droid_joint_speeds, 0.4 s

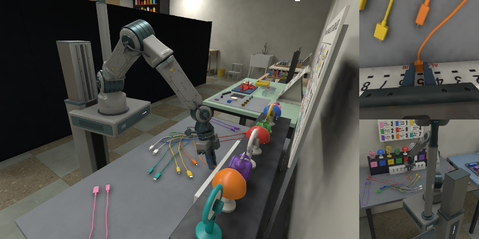R joints 32 51 28 100 -60 23 48, 650 -126 44, 33 -8 -94, 21 98 -1, 17. Torso joints 543. Camera 729 -752 526, -32 85 -42, 93 37 4

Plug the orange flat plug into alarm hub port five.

[0.02, 0.10, 0.06, -0.18, 0.07, 0.10, -0.13, 1.00, 0.000]
